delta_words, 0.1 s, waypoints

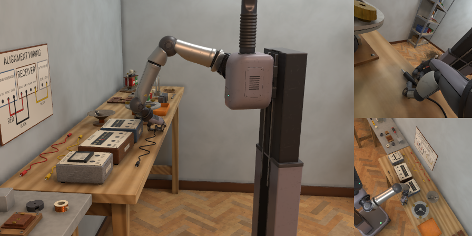R -100 559 1805, -9 91 41, 98 0 21, 13, tips 14 22 90, 14 57 91, 5 37 62, -9 34 56. Base. Camera 1418, 0 26 96, 100 0 0

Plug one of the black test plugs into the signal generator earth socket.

R down 1t500500500i499500500m500500500r500501499 B500500500
